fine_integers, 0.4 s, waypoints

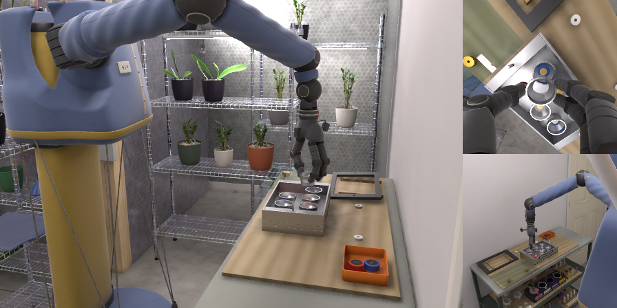R 815 -164 132, 2 -1 -100, 67 -75 2, 45, tips 0 -34 176, 15 33 178, -15 34 178. Base. Camera 870 -1510 551, -21 94 -26, 98 22 -1
81454,-16414,13237,29244,11154,190,4544,0,-3422,17620,1517,3336,17813,-1517,3409,17798,0,0,0

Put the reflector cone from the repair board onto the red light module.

76098,-15289,10369,29382,11104,-101,3047,0,-2579,17428,1517,2692,17698,-1517,2754,17685,16,44,-2
